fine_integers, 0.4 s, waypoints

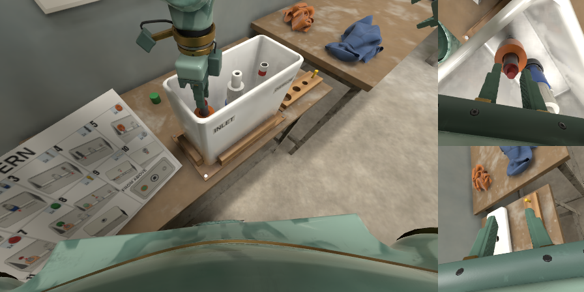R 536 -459 370, 75 -33 -57, -65 -49 -58, 41. L 464 13 236, 0 0 -100, 96 -27 0, 28. Base. Camera 184 -5 503, 47 -4 -88, -8 -100 0
53613,-45868,37043,-21792,14904,-13591,4113,46437,1332,23600,-25038,-18948,-82,2849,0,0,0

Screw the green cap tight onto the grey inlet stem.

53611,-45849,37047,-21794,14903,-13593,4114,46390,1325,25127,-25051,-18951,-93,2849,-3,7,-2
